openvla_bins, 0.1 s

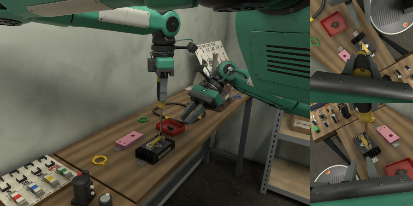R 106 51 743, -65 74 -16, -53 -29 80, 24. L 23 -24 693, -1 94 35, 10 35 -93, 31. Camera 414, 0 -94 -35

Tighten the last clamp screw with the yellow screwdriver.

128 128 128 128 128 128 55 127 127 128 128 166 143 0
